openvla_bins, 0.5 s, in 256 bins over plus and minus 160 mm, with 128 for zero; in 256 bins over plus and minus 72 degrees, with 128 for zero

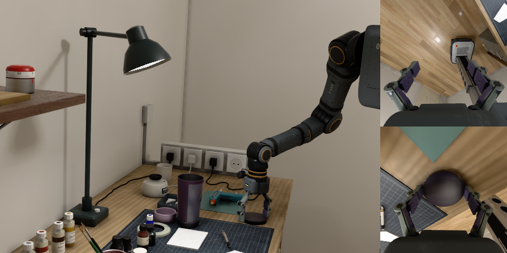R 217 311 1670, -6 98 19, 86 -5 50, 91. L 490 -22 957, -6 98 19, -50 -19 85, 106. Camera 612, 6 -98 -19

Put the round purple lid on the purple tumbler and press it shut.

129 113 125 128 126 128 195 128 128 128 128 128 128 255
